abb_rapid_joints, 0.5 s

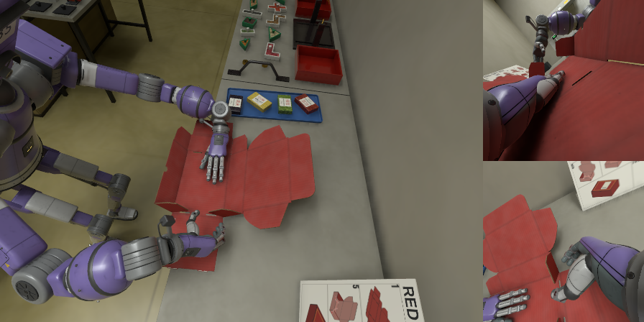R joints 81 31 -18 85 62 -79 63, 657 -159 868, 0 82 -57, 89 -26 -38, 61, tips 15 8 124, 21 85 125, 4 85 125, -12 85 122. L joints 91 27 -48 51 111 -73 -85, 627 95 730, 7 -39 -92, -4 92 -39, 29, tips 55 -104 74, 27 -143 97, 4 -153 102, -18 -145 97. Torso joints 279. Base. Camera 739 -380 1528, -2 55 -83, 99 12 6
T_ROB_R: MoveAbsJ [81.2,31.2,-17.7,85.5,61.8,-78.8,63.0], vmax, fine, tool0;
T_ROB_R: g_MoveTo 61.4;
T_ROB_R: Set_thumb [14.8,8.5,124.1];
T_ROB_R: Set_index [20.6,84.9,125.2];
T_ROB_R: Set_middle [4.3,84.9,124.9];
T_ROB_R: Set_ring [-12.2,85.3,121.7];
T_ROB_L: MoveAbsJ [91.0,26.6,-48.1,51.1,110.7,-72.5,-85.2], vmax, fine, tool0;
T_ROB_L: g_MoveTo 29.5;
T_ROB_L: Set_thumb [55.4,-103.9,74.0];
T_ROB_L: Set_index [26.6,-143.5,97.2];
T_ROB_L: Set_middle [4.4,-153.3,101.9];
T_ROB_L: Set_ring [-17.7,-144.8,97.2];
Set_torso [278.6];
Set_base [0.0,0.0,0.0];

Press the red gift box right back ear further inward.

T_ROB_R: MoveAbsJ [88.6,23.9,-23.3,81.0,56.8,-84.9,74.6], vmax, fine, tool0;
T_ROB_R: g_MoveTo 61.7;
T_ROB_R: Set_thumb [14.8,8.3,124.1];
T_ROB_R: Set_index [20.6,85.1,125.2];
T_ROB_R: Set_middle [4.3,85.1,124.9];
T_ROB_R: Set_ring [-12.2,85.5,121.7];
T_ROB_L: MoveAbsJ [91.3,26.5,-49.6,51.0,108.6,-72.0,-84.1], vmax, fine, tool0;
T_ROB_L: g_MoveTo 14.4;
T_ROB_L: Set_index [26.6,-134.4,106.1];
T_ROB_L: Set_middle [5.6,-143.6,111.4];
T_ROB_L: Set_ring [-17.6,-145.0,97.2];
